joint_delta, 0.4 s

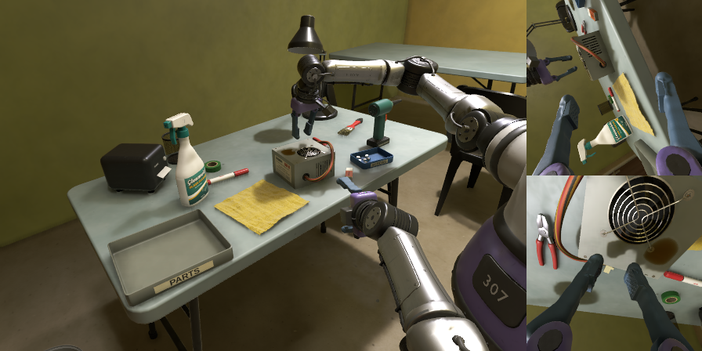R joints 17 99 -9 96 -93 93 -113, 391 -629 134, 10 -22 -97, 90 43 -1, 30. L joints 82 3 -94 101 -128 24 -58, 359 -256 91, 6 -92 -39, -2 39 -92, 100. Torso joints 38. Camera 582 389 548, -5 -88 -48, -99 9 -7

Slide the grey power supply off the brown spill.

R509495446491475456528500 L227447586423272411433500
